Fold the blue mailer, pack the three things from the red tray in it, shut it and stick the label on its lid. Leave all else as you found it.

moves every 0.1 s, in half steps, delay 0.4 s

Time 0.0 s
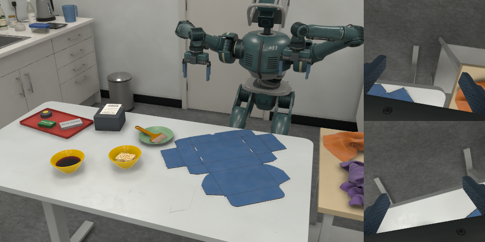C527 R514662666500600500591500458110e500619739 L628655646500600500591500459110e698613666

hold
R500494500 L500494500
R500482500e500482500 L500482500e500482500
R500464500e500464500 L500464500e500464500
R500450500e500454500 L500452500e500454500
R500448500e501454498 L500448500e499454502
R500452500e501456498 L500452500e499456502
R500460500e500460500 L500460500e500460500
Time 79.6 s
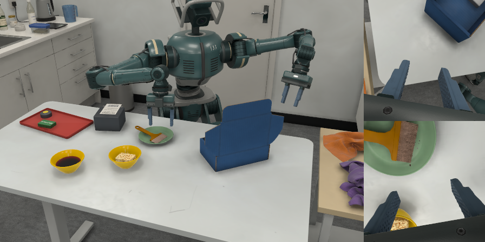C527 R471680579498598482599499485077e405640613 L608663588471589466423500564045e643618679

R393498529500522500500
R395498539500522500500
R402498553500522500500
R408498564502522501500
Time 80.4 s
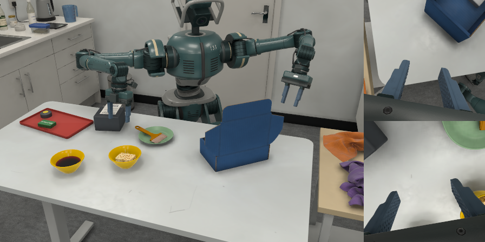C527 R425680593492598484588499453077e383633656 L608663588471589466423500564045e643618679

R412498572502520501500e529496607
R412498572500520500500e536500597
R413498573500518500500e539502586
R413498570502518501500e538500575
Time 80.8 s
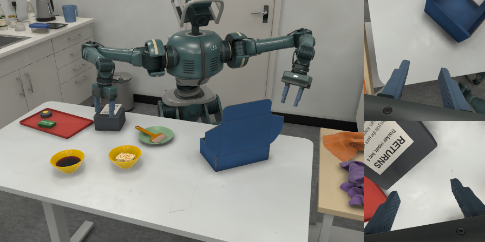C527 R407679608490598486580499440077e384630682 L608663588471589466423500564045e643618679

R412498569502520501500e536502563
R409498569502522501500e532506551
R406498567502522501500e524512537
R404498560500520503500e514538523
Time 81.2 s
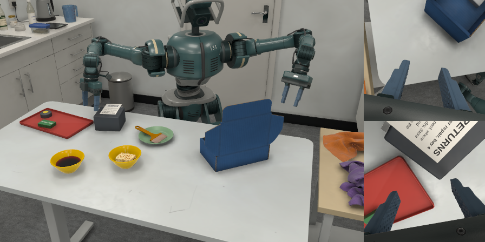C527 R388679624488598487571499430077e391630704 L608663588471589466423500564045e643618679

R402498553499520502500e506544508
R400500551500522500500e498524499
R397500552502524501500e495504493
R399498550502522501500e489494488
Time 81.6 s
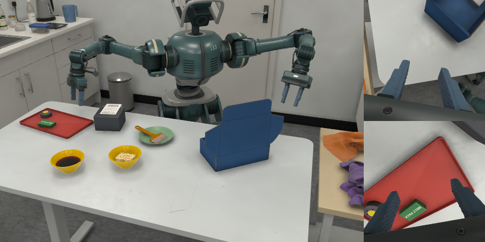C527 R369679638486599490560500420077e398632715 L608663588471589466423500564045e643618679

R399498550502522501500e486492480
R406498545502520501500e483496477
R440498527500514503500
R478498507
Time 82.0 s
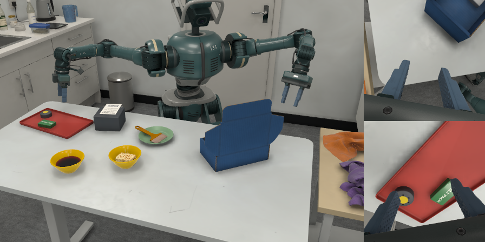C527 R348679650485599491546499411077e398637715 L608663588471589466423500564045e643618679

hold
R500498497
R497508497
R488544492
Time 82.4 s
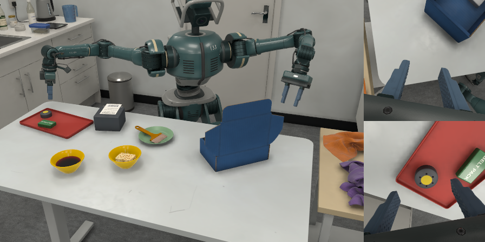C527 R332679658484599494535499406077e395637711 L608663588471589466423500564045e643618679

R479582487
R475594486e490536481
R478584489e488538477
R481564491
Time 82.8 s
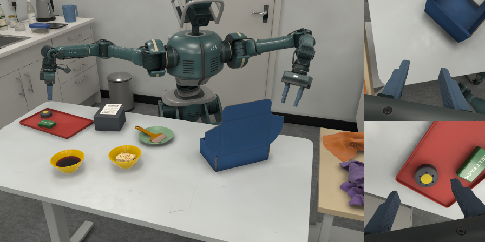C527 R331680657483598494535500406077e395636711 L608663588471589466423500564045e643618679

R487546494
R494526498
hold
hold
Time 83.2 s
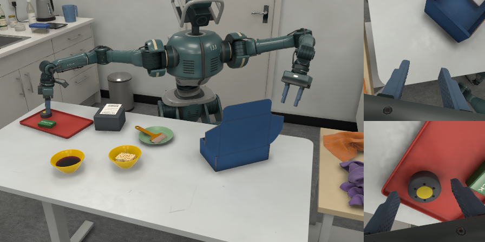C527 R327698655484598494535500406077e393643707 L608663588471589466423500564045e643618679

R500498500500500500493
hold
hold
R500500500500500500493
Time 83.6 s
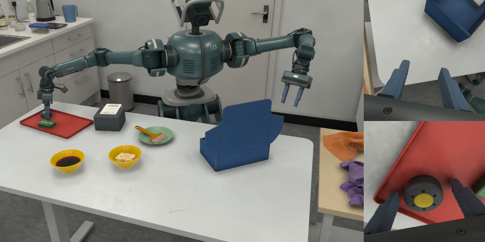C527 R325703654483598494535500406077e392646705 L608663588471589466423500564045e643618679

hold
R500500500500500500493
hold
R500500500500500500493
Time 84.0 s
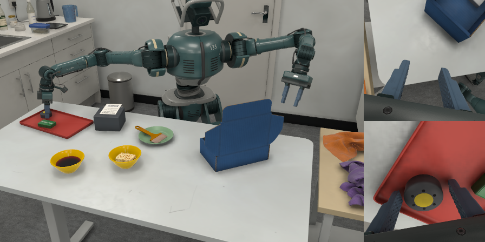C527 R325703654484598494535500406066e392645705 L608663588471589466423500564045e643618679

hold
hold
R500492500
R504454501500500500493
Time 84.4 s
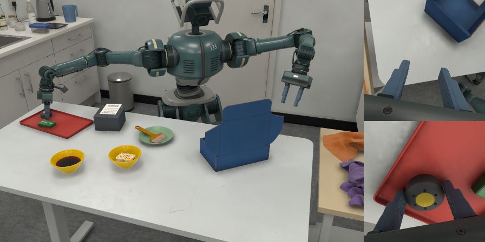C527 R325703654484598494535500406055e392645705 L608663588471589466423500564045e643618679

R509412502500500500504e502470510
R518394500500498500500
R532400493500496500500
R559430480500490500500
R587466467500484500500e516494527
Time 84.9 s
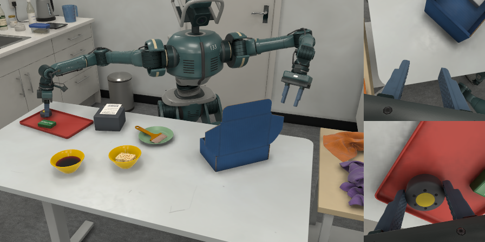C527 R325699654483598494535500406055e392644706 L608663588471589466423500564045e643618679

R599490459498480499500e518508526
R606500457500478497500e514510520
R606502457500480497500e511504515
R606502457500480497500e506504508
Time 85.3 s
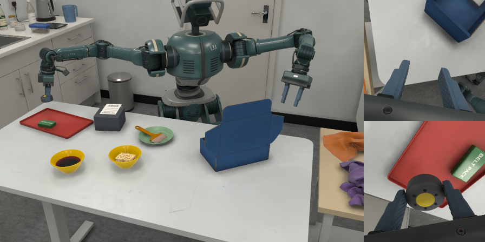C527 R333679653483598493538500408055e394636709 L608663588471589466423500564045e643618679

R604502455498480499500e500506497
R603504451500480500500e492506488
R601502441500480500500e483502477
R596502438500480497500e473496461
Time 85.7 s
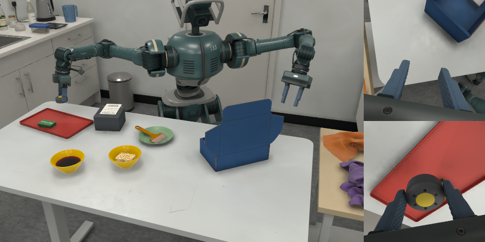C527 R354678644484598491552500414055e397637714 L608663588471589466423500564045e643618679

R593502435500480497500e469494450
R590502432498482499500e464494435
R590500430498482499500e463494423
R591502431500482497500e464496413
